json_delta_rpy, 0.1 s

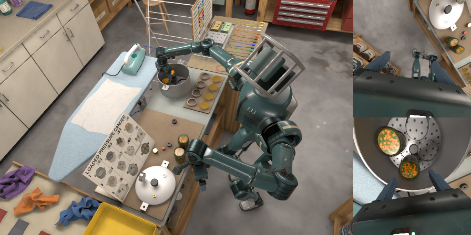R 437 -607 152, 0 0 -100, -56 83 0, 84. L 440 288 422, -1 0 -100, 0 -100 0, 110. Base. Camera 527 724 1409, -5 -61 -79, -97 23 -11

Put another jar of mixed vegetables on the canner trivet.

{"right": {"position": {"x": -0.2, "y": 19.8, "z": 8.4}}}
